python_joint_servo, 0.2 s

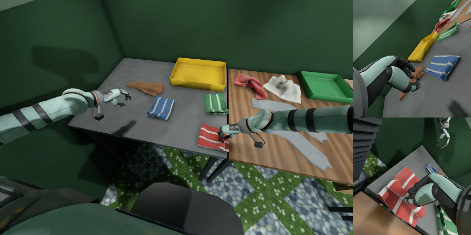R joints 88 50 -118 93 -20 23 78, 446 -112 812, 0 7 -100, 2 100 7, 0, tips 12 29 105, 17 42 105, 4 42 107. L joints -1 81 -10 114 77 -22 10, 464 372 932, 34 -15 -93, -85 37 -37, 24, tips 9 -23 104, 18 -65 105, 4 -52 105. Torso joints 265. Base. Head 14 49. Camera 121 20 1382, 56 16 -81, 25 -97 -3
right.servo_j([1.541, 0.871, -2.067, 1.619, -0.351, 0.394, 1.358])
right.gripper.move(0.000)
right.move_thumb(0.012, 0.029, 0.105)
right.move_index(0.017, 0.042, 0.105)
right.move_middle(0.004, 0.042, 0.107)
left.servo_j([-0.022, 1.420, -0.175, 1.982, 1.347, -0.385, 0.167])
left.gripper.move(0.024)
left.move_thumb(0.009, -0.023, 0.104)
left.move_index(0.018, -0.065, 0.105)
left.move_middle(0.004, -0.052, 0.105)
torso.move(0.265)
base.move(0.000, 0.000, 0.000)
head.move(0.250, 0.848)

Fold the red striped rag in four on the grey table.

right.move_thumb(0.014, 0.037, 0.101)
right.move_index(0.017, 0.045, 0.104)
right.move_middle(0.004, 0.048, 0.105)
left.move_thumb(0.009, -0.022, 0.104)
left.move_index(0.018, -0.066, 0.106)
left.move_middle(0.004, -0.053, 0.105)
head.move(0.248, 0.848)
